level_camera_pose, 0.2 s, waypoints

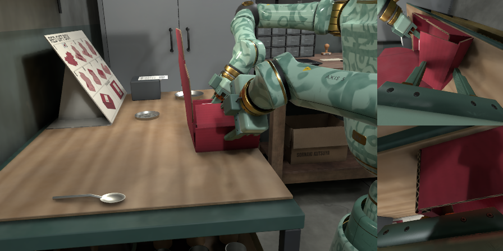R 39 269 894, -59 80 -5, 9 0 -100, 9. L 79 220 677, -31 56 77, 5 82 -58, 63. Base. Camera 1163, -1 32 95, 100 4 0
R510567474441580495509500400009 L520555419469556577505582442063 B500500500

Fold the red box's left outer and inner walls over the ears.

R509569473439579496508501400008 L519555423474566570506574433062
